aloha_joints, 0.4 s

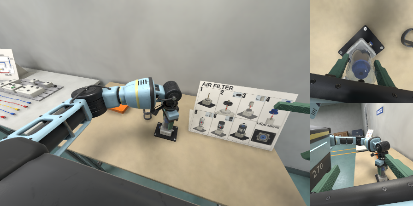R joints 34 43 17 125 -51 79 -40, 342 -231 1226, 6 100 -7, 99 -5 9, 110. L joints 95 17 -85 86 -101 91 -169, 495 48 949, 0 0 -100, 84 54 1, 60. Torso joints 481. Base. Head 15 42. Camera 141 22 1409, 71 20 -67, 26 -96 0
[1.650, 0.301, -1.485, 1.508, -1.770, 1.585, -2.943, 0.55, 0.601, 0.747, 0.289, 2.180, -0.894, 1.373, -0.691, 1.00, 0.481, 0.000, 0.000, 0.000, 0.267, 0.736]

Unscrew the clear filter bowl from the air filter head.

[1.649, 0.301, -1.485, 1.509, -1.772, 1.584, -2.941, 0.18, 0.600, 0.747, 0.289, 2.180, -0.894, 1.373, -0.691, 1.00, 0.481, 0.000, 0.000, 0.000, 0.265, 0.736]
